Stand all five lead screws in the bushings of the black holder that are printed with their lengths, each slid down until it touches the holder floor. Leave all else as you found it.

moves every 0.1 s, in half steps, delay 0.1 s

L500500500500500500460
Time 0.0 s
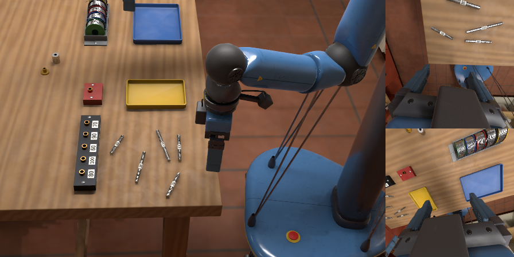C545 R474686551500600500509500600094e549643574 L525710444500600500509500600094e593674479

L500500502496502506460
L498500502490506512460
L496502510478520507500
L487504518466538493460
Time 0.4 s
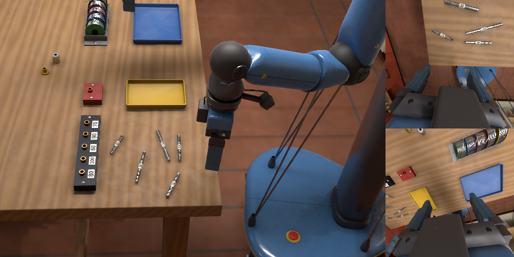C545 R474686551500600500509500600094e549643574 L524710445495600494512506599084e595675481

L479508525461550479460
L473510533459556467469
L471512537459556461500
L469512539461554457500
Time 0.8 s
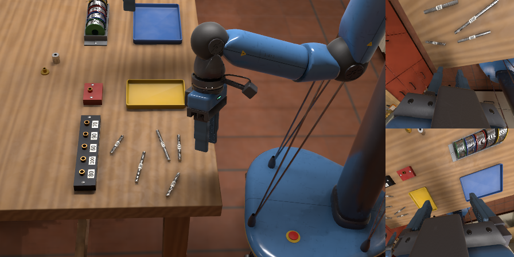C545 R474686551500600500509500600094e549643574 L520712451505594465552527581032e594675484

L469512539463552455500
R502498500 L469512539462550453500
L471512537460548453500
L473510535459548455500
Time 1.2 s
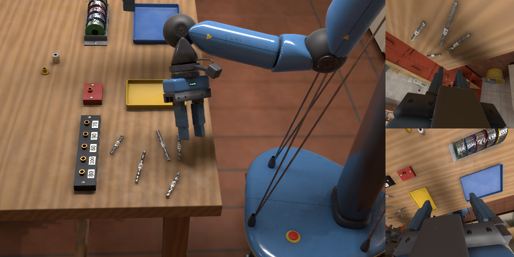C545 R474686551500600500509500600094e549643574 L513715458516578439583523550032e584673488

L477508531463546463500
L481508525469540471500
L487506518477530481500
L492504512484520489500
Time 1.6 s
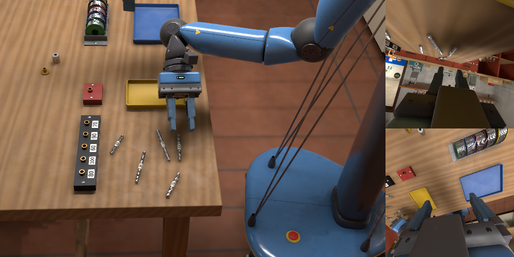C545 R474686551500600500509500600094e549643574 L508717466509550414599503512032e578671494

L496502506492510496500
hold
L498500500
hold
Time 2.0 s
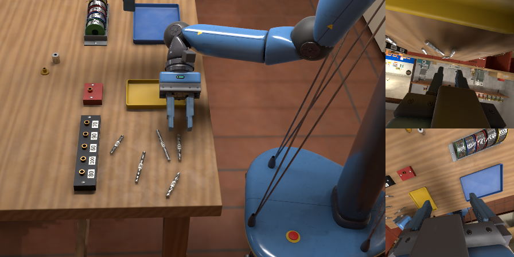C545 R474686551500600500509500600094e549643574 L507717467504545411600500505032e578671496

hold
L500504496500502500500
L500514492500506500500
L500524488500510500500
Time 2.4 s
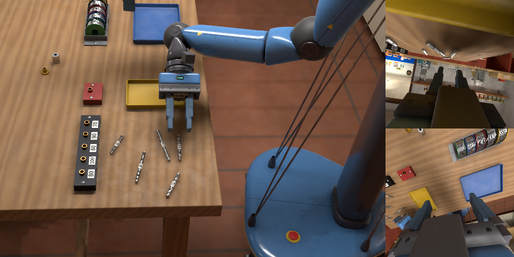C545 R474686551500600500509500600094e549643574 L506718466503545411600500504032e578671496

L500532486500514500500
L500532488500514500500
L500528492502512500500
L500522496502508500500
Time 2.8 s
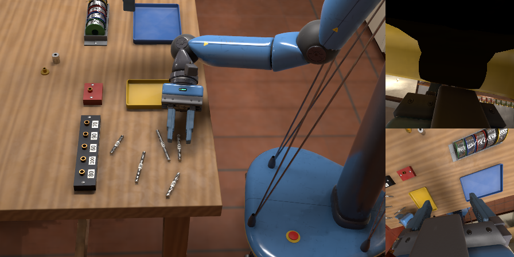C545 R474686551500600500509500600094e549643574 L506724464496545411600500495032e581672494

L500514498500504500500
L500506498
L500502500
hold
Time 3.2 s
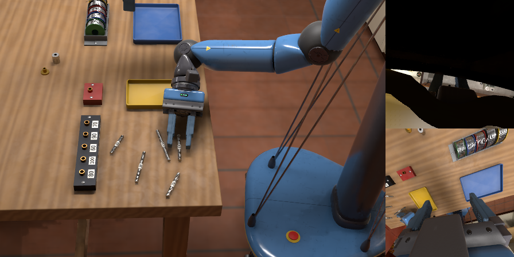C545 R474686551500600500509500600094e549643574 L506727463493545411600500492032e582672494

hold
L500500500500500500468
hold
hold
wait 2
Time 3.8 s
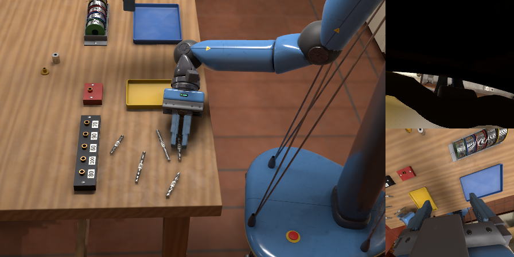C545 R474686551500600500509500600094e549643574 L506727463493545411600500492008e582672494

hold
L500496500502500500500
L496486498504496504500
L490474496510490512500
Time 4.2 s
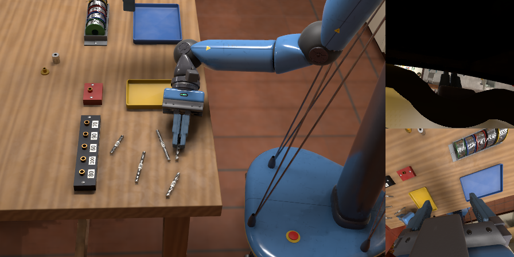C545 R474686551500600500509500600094e549643574 L506727463493546412600500492007e582672494

L476464491521478529500
L464462487531468543500
L453464482536460549500
L447468480538456551500
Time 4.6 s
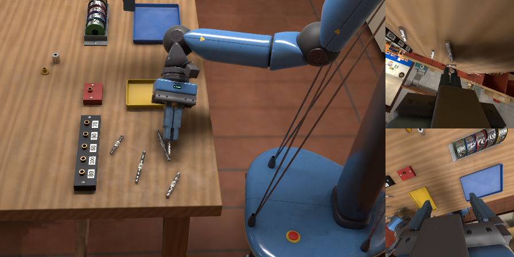C545 R474686551500600500509500600094e549643574 L500720461495560420596525513007e581672492

L441472478538454551500
L439476474536454549500
L437478472534452549500
L435480472534450549500
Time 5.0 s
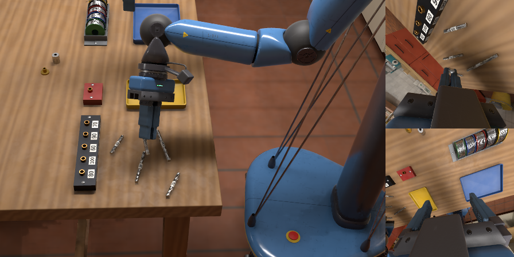C545 R474686551500600500509500600094e549643574 L487714455494579438569548554007e572669489

L435486472536448547500
L435488470536448547500
L439490470537446545500
L443494472539446545500
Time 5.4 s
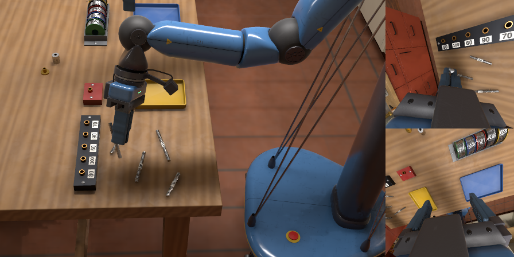C545 R474686551500600500509500600094e549643574 L472711449484589457523546586007e562664483

L447498472538444547500
L453500474539444545500
L461502479535450539500
L469504481529460531500
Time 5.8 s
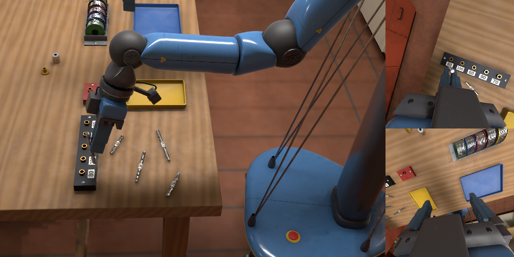C545 R474686551500600500509500600094e549643574 L461711443468591474472517594007e558661476

L478508487519474521500
L484510493512486512500
L492512498
L498510500
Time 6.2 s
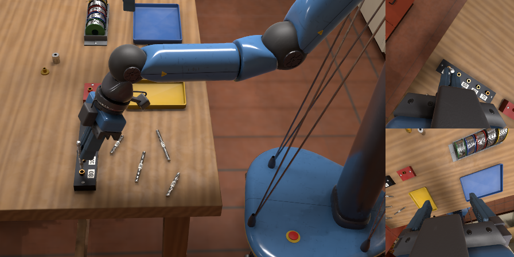C545 R474686551500600500509500600094e549643574 L457713440460589479455501589007e557660473

L502506500
hold
hold
hold
L500502500
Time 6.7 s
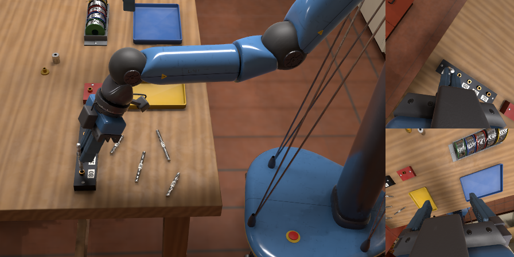C545 R474686551500600500509500600094e549643574 L456714440460589479454500589007e557660473

L500504502
L500504502
L502506500
L502508500
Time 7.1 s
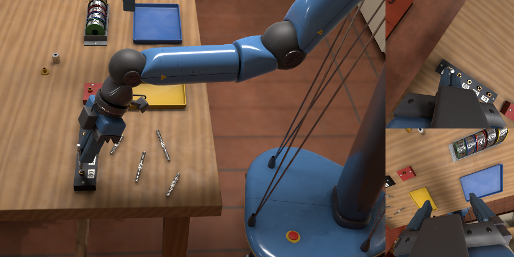C545 R474686551500600500509500600094e549643574 L456715440460589479454500589007e557660473

L500508500
L500506500
hold
hold
